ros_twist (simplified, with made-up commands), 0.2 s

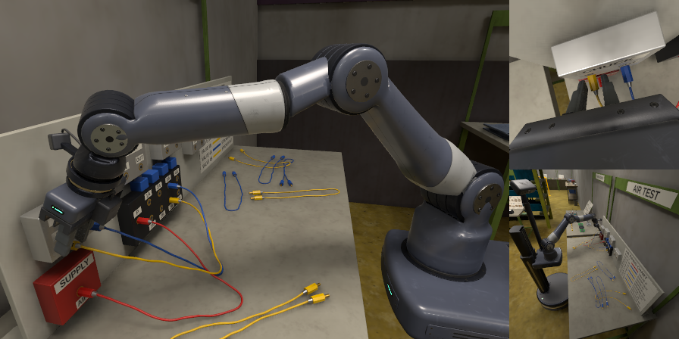R 718 308 177, 50 0 -87, 1 -100 1, 27. Base. Camera 343 639 458, 21 -91 -37, -97 -22 0

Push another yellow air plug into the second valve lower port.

twist: {linear: {x: -0.016, y: -0.002, z: 0.029}, angular: {x: 0.00, y: 0.00, z: -0.03}}
gripper: {position: 0.031}
cmd_vel: {linear: {x: -0.002, y: -0.001}, angular: {z: 0.00}}
